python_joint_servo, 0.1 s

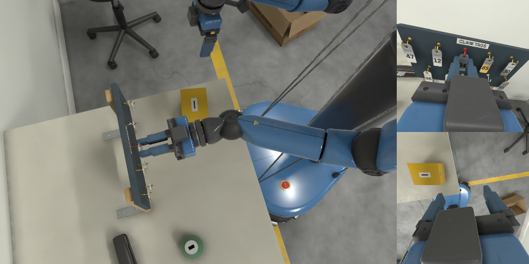R joints 8 -13 129 1 -106 -7, 373 -250 213, 17 0 -98, 0 -100 0, 94. L joints -32 0 82 -98 -32 101, 593 28 229, 100 -2 -6, -2 -100 0, 19. Torso joints 786. Base. Camera 511 270 999, -7 -30 -95, -97 26 -1
right.servo_j([0.133, -0.227, 2.246, 0.022, -1.847, -0.127])
right.gripper.move(0.094)
left.servo_j([-0.565, -0.004, 1.423, -1.702, -0.552, 1.764])
left.gripper.move(0.019)
torso.move(0.786)
base.move(0.000, 0.000, 0.000)

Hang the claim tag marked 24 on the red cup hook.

left.servo_j([-0.563, 0.010, 1.365, -1.874, -0.575, 1.931])
left.gripper.move(0.032)
